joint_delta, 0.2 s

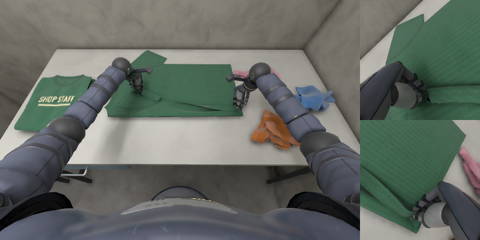R joints 38 32 -38 73 42 -83 21, 561 -282 829, -46 0 -89, 89 -1 -46, 0, tips 14 39 125, 22 52 126, 3 51 126, -13 48 122, -28 50 110. L joints 46 20 -42 59 30 -63 24, 673 211 830, -16 0 -99, -99 0 16, 0, tips 15 -39 125, 21 -53 126, 4 -49 126, -13 -48 122, -28 -50 109. Torso joints 768. Base. Head 0 60. Camera 117 0 1463, 50 0 -87, 0 -100 0

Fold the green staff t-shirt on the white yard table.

R483511505529487527512521t500483500i499518500m501516500r499524500l500520501 L493502501507488519507520t500516500i500484500m500479500r499478500l500479500 B500500500
